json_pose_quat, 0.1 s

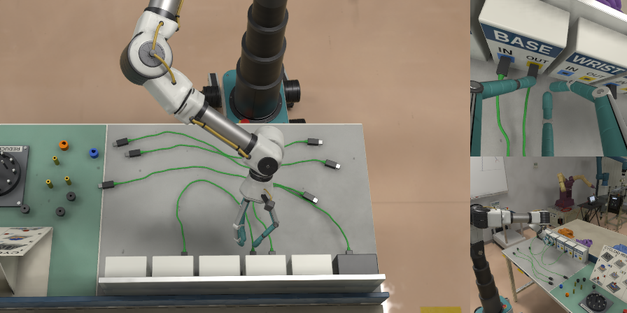R 677 -147 87, 56 -21 -80, -36 -93 0, 18, tips 0 -28 198, 7 4 199, -9 3 198. Base. Camera 1171 -298 1753, -40 8 -91, 11 99 4
{"arm": {"position": [0.677, -0.147, 0.087], "rotation": [0.058, 0.933, -0.172, 0.310], "gripper": 0.018, "thumb": [0.000, -0.028, 0.198], "index": [0.007, 0.004, 0.199], "middle": [-0.009, 0.003, 0.198]}, "base": [0.000, 0.000, 0.000]}

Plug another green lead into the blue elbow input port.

{"arm": {"position": [0.633, -0.205, 0.098], "rotation": [0.085, 0.913, -0.269, 0.293], "thumb": [0.000, -0.030, 0.198], "middle": [-0.008, 0.004, 0.199]}}
